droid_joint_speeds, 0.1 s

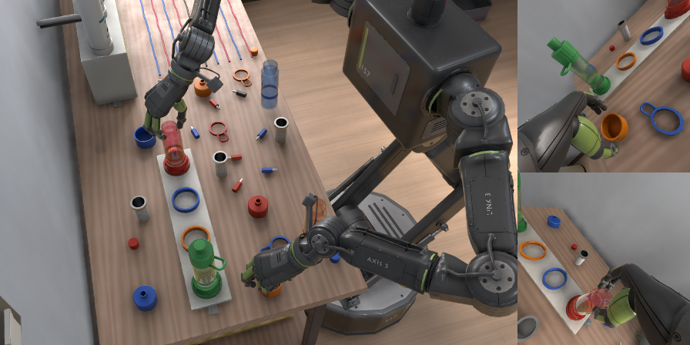R joints 100 50 -106 107 62 -57 58, 537 -187 159, 0 -1 -100, 98 18 0, 33, tips 16 22 124, 24 69 125, 6 71 125, -10 43 56, -22 42 50. L joints 73 63 -94 116 46 -49 50, 464 218 51, -1 0 -100, -94 34 1, 66, tips 15 -6 124, 24 -87 126, 6 -87 125, -10 -40 66, -21 -39 60. Torso joints 413. Base. Camera 700 644 1120, -25 -53 -81, -90 43 0

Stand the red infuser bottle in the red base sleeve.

[0.01, 0.01, 0.01, 0.00, 0.01, -0.01, -0.01, 0.56, -0.001, -0.030, 0.001, -0.002, 0.039, 0.001, 0.000, 0.033, 0.000, 0.001, -0.011, 0.021, -0.002, -0.010, 0.020, 0.00, 0.00, 0.00, 0.00, 0.00, 0.00, 0.00, 0.31, 0.000, 0.000, 0.000, 0.000, 0.000, 0.000, 0.000, 0.000, 0.000, 0.000, 0.000, 0.000, 0.000, 0.000, 0.000, 0.000, 0.000, 0.000, 0.00]
